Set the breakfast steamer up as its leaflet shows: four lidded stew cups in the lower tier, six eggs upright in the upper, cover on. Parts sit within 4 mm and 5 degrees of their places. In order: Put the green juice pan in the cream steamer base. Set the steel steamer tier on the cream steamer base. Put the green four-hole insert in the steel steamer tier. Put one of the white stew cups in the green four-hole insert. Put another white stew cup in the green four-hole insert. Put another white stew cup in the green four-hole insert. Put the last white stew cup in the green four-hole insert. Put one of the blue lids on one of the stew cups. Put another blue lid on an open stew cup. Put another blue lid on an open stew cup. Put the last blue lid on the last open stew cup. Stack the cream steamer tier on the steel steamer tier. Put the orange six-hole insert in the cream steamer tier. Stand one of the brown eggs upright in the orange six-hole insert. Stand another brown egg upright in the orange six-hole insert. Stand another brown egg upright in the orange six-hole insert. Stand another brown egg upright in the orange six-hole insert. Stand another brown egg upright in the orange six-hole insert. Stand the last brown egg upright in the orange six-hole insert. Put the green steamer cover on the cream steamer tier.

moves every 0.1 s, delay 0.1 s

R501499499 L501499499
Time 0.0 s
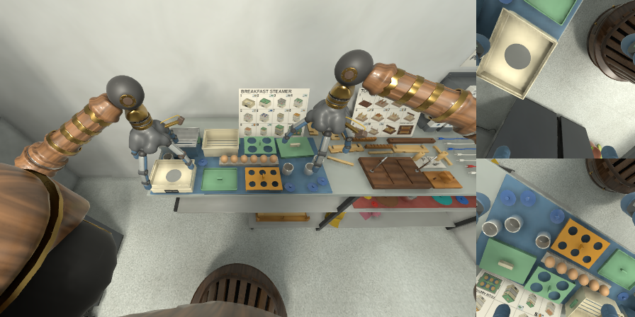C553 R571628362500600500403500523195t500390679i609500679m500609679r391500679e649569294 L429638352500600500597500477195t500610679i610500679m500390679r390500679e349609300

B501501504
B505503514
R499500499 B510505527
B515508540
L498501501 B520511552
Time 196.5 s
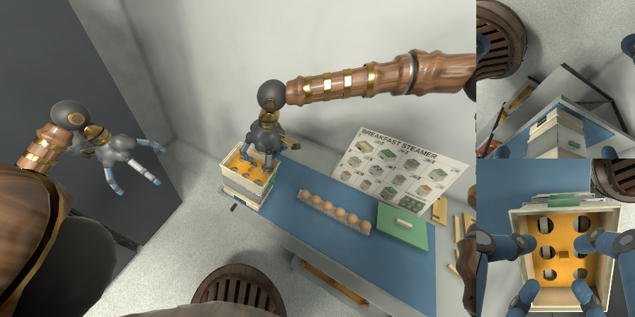C553 R526642358501600505401502487074t500452679i546500678m500546679r454500678e616540321 L405651351527596503425520563195t500610679i610500679m500390679r390500679e345620260

R560501485502506500500t500483500i519500500m500519500r481500500e543493465
R559508485502506499500t500486500i515500500m500515500r485500500e542497464
R558513486503507499500t500491500m500510500e536500465
R556519486503507499500e533504466
R554525487502506499500e531510468
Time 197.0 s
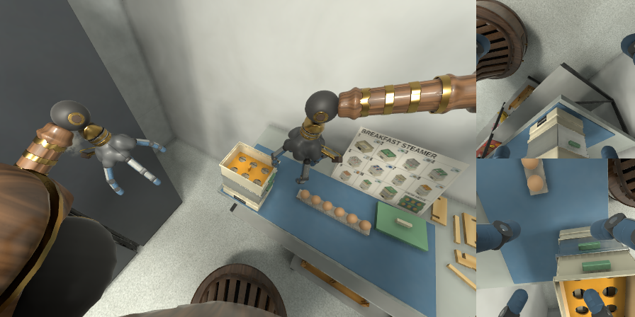C553 R557646351502600509400502499119t500431679i569500679m500569679r431500678e639536300 L404651351527596503425520563195t500610679i610500679m500390679r390500679e344620261

R549534488502506498500e525515475
R543541489503507499500e520521480
R536547490503507499500
R529551492503506498500
R520553494502505498500
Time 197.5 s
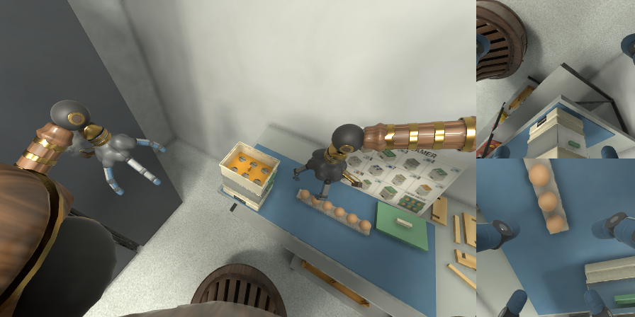C553 R581667346505599513401504511120t500430679i570500678m500570679r430500678e653545286 L404650351527596503425520563195t500610679i610500679m500390679r390500679e344620261

R513551496502505499500e503538503
R508545497502504499500e501533504
R504537498502503499500
R501527498
R500519498
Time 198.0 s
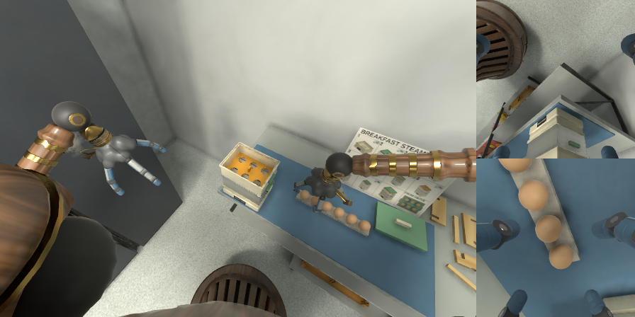C553 R586693344508599515402505519120t500430679i570500678m500570679r430500678e655566286 L404652351527596503425520563195t500610679i610500679m500390679r390500679e344621260

R500509499
hold
hold
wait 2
R501500499500501500500t500485500i514500500m500488500r512500500
Ri515500500r511500501
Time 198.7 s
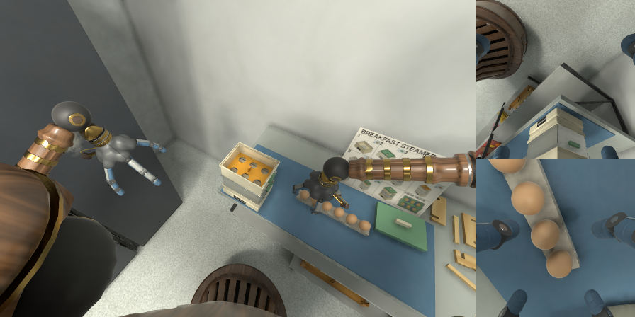C553 R586696344508598516402505519120t500430679i570500678m500570679r430500678e655570286 L404651351527596503425520563195t500610679i610500679m500390679r390500679e344621261

Rt500475496i516500499m500488500r511500500
Rt500475495i516500498m500489500r511500500
Rt500475493i516500497m500490500r510500500
Rt500479493i516500496m500493500r507500500
Rt500484495i516500496
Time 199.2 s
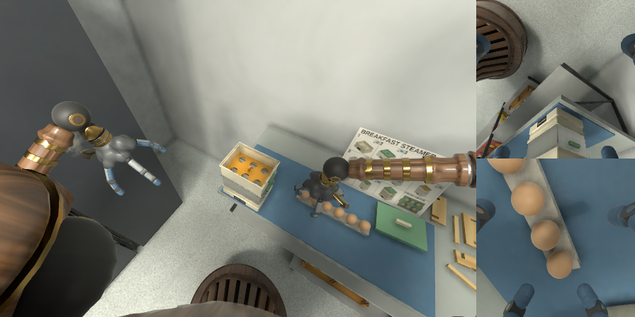C553 R587697344508598516402505519139t500395674i594500677m500553679r447500679e655571286 L404651351527596503425520563195t500610679i610500679m500390679r390500679e344621260

Rt500489497i516500495
Rt500492497i516500494
Rt500492497i515500494
Rt500492497i511500495
Rt500493498i508500497
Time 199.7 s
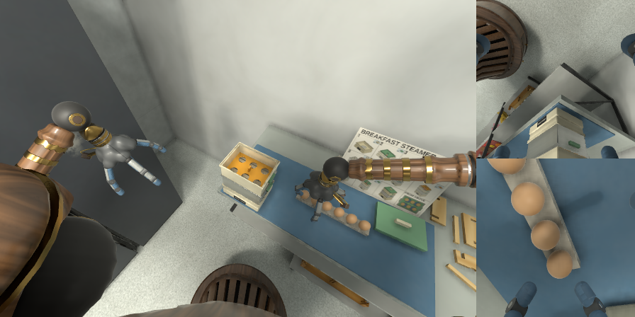C553 R587697344508598516402505519155t500375668i618500670m500550679r450500679e655571286 L404651351527596503425520563195t500610679i610500679m500390679r390500679e344621260

R500501499t500498499i503500499
R500508499t500497498i502500499
R501516498t500497498i502500499
R501519498t500498499
R500517499t500498499
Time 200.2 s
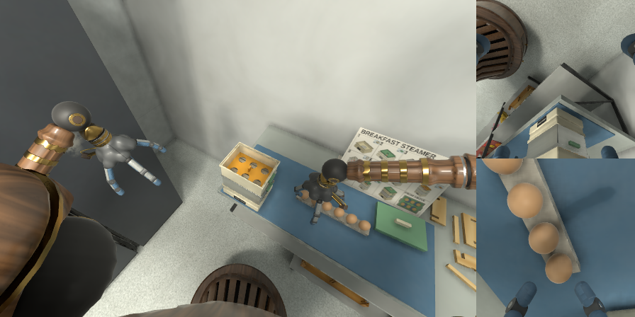C553 R587700344508598515402505519162t500368665i624500667m500550679r450500679e654574287 L404651351527596503425520563195t500610679i610500679m500390679r390500679e344621261

R500513499t500498499e497509504
R500509498t500498499i502500499e497505504
R501504499t500498499
Rt500498499
Rt500498499i502500499
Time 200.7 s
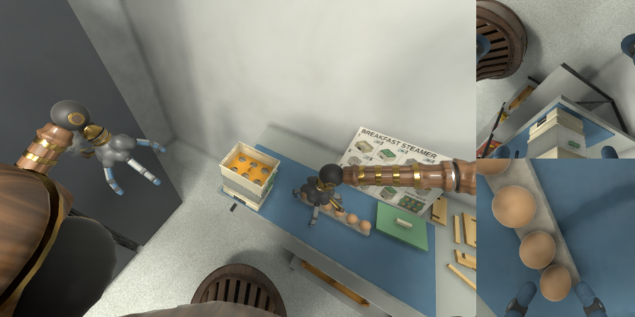C553 R586706344508598516402505519165t500365663i626500667m500550679r450500679e653578288 L404651351527596503425520563195t500610679i610500679m500390679r390500679e344620261

Rt500498499
Rt500498499m500497501r503500501
Rt500498499
Rt500498499i502500500
Rt500498498i502500499m500497500r503500500
Rt500498498i502500499m500497500r504500500
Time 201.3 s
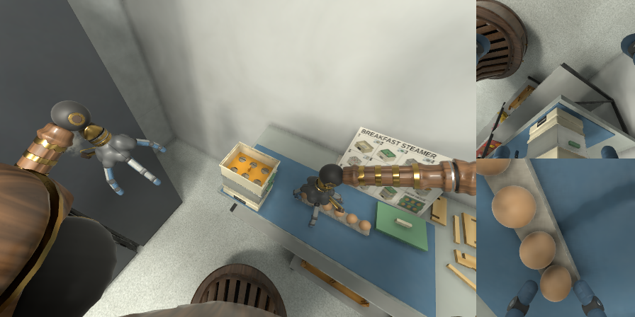C553 R587706344508598516402505519167t500361661i628500666m500547680r453500680e653578288 L404651351527596503425520563195t500610679i610500679m500390679r390500679e344620261

Rt500498499i503500499m500496500
Rt500498499i502500499m500496500r504500500
Rt500498499i502500499m500496500r504500500
Rt500498498i502500499m500496499r504500499
Rm500496499r505500499
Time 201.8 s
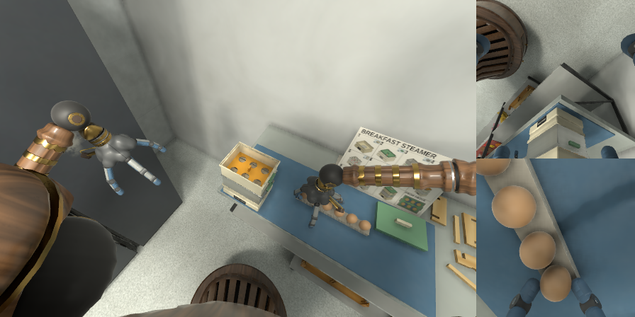C553 R587706344508598516402505519164t500358660i631500665m500542680r458500680e653578288 L404651351527596503425520563195t500610679i610500679m500390679r390500679e344620261

Rt500498499m499495499r505500499
Ri502500499r504501499
Rm498496499r505502499
R501498499t500497497i502500499m497495499r505503499
R501490499t500496497i502500499r505504499
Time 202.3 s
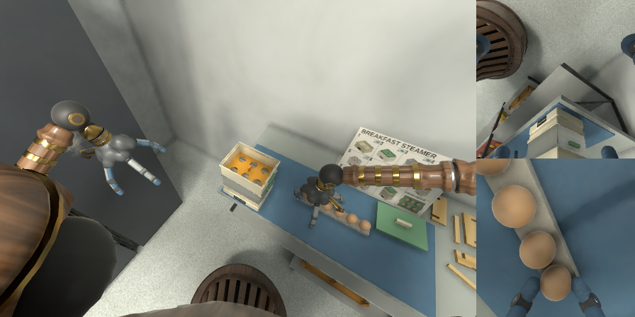C553 R586706344508598516402505519164t500356659i633500664m501540680r460499679e653578288 L404651351527596503425520563195t500610679i610500679m500390679r390500679e344620261

R500478499i502500499m496494498r506505498
R499466499500501500500t500498498i502500499m496493498
R498456498500503500500t500496497i502500499r507504498
R495447498500505500500i502500499e499463500
R491442499499506499500e496459504 Le498498502
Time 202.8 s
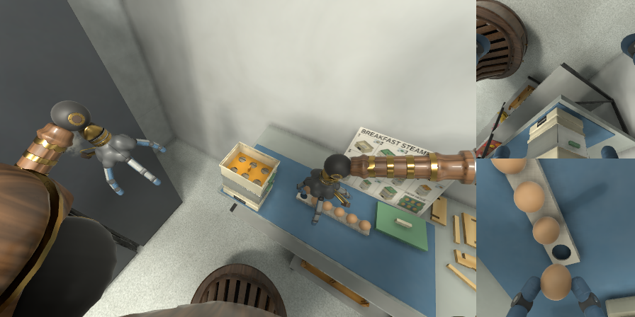C553 R586689344509598516403505523171t500350653i636500663m501540680r461499679e655568286 L404651351527596503425520563195t500610679i610500679m500390679r390500679e344620261

R485440499498507499500e493461506
R481441498498508500500e491463507
R474446497498508500500e485467513
R467448497498508499500e479470520
R459454496498508499500e474476526
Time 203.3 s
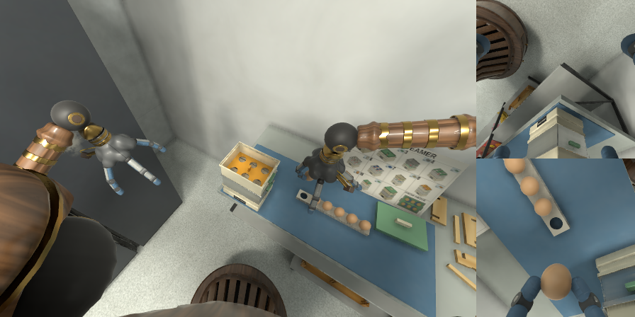C553 R575658344512599512407507536172t500349652i637500662m501540680r462499679e651547289 L404651351527596502425520563195t500610679i610500679m500390679r390500679e344620261

R453460496498509500500e472482529
R448467495498509500500e466486534
R445474495499508500500e460489537
R442482495499507500500e455495539
R443488494498507500500e453500538
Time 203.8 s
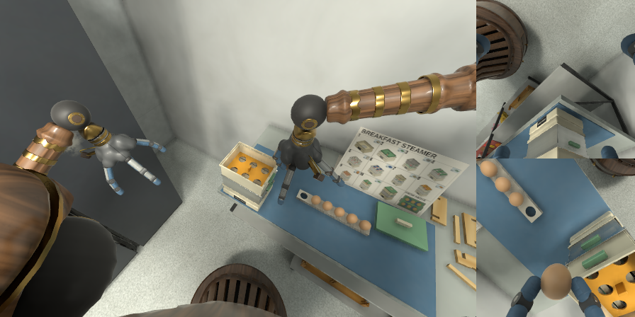C553 R548639342515599508414509551172t500349652i637500662m501540680r462499679e634536305 L404651351527596502425520563195t500610679i610500679m500390679r390500679e344620261

R447493494499506500500e454503534
R455498495499505501500e460505527
R466506496499504501500
R477514496
R488517497500501501500
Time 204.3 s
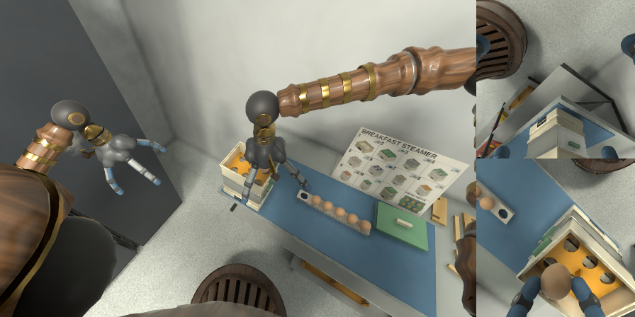C553 R524639340516599504420511559172t500349652i637500662m501540680r462499679e612537322 L405651351527596502425520563195t500610679i610500679m500390679r390500679e344620261

R495514498500501501500
R500508499
hold
hold
hold
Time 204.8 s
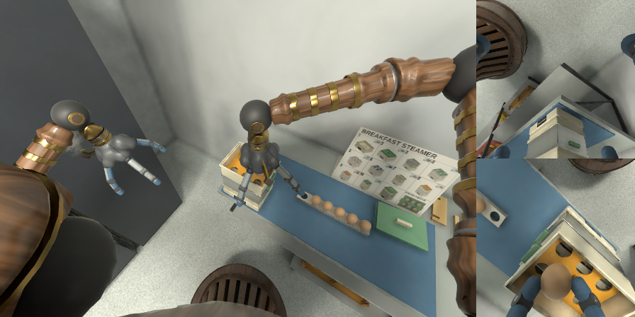C553 R521645339515599503421510560172t500349652i637500662m501540680r462499679e608542325 L405651351527596503425520563195t500610679i610500679m500390679r390500679e344620260

R500505499500500501500
R500512500499500501500
R501518500499500501500e499511503
R501521499e497512504
R501523498500500501500e497515504
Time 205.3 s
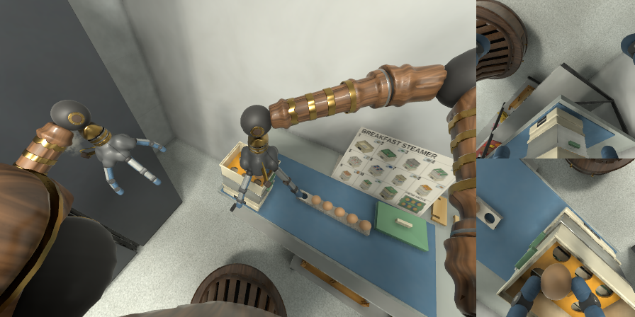C553 R521651340514599502421510560172t500349652i637500662m501540680r462499679e608545326 L405650351527596503425520563195t500610679i610500679m500390679r390500679e344619261

R500522498
R501519499
R501516499
R501513499
R501511498
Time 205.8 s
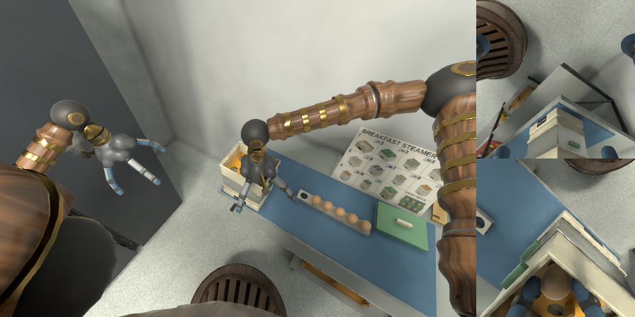C553 R521662340513599502421510560172t500349652i637500662m501540680r462499679e608553328 L405650351527596503425520563195t500610679i610500679m500390679r390500679e344620261

R501508498
R501505498
hold
hold
hold
